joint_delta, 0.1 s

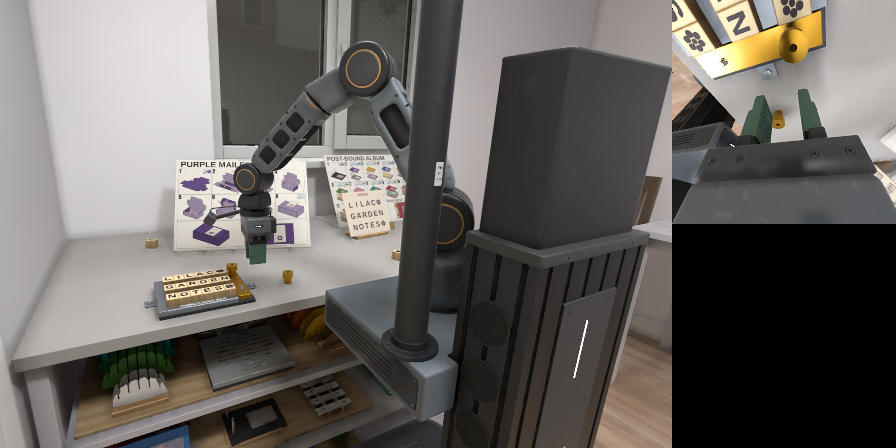R joints -43 25 112 0 43 -42, 371 286 811, 0 0 -100, 100 -9 0, 34. Torso joints 388. Base. Camera -454 525 1119, 85 -47 -26, -48 -88 3

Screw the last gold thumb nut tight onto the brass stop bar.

R530444594504467311510 B500500500
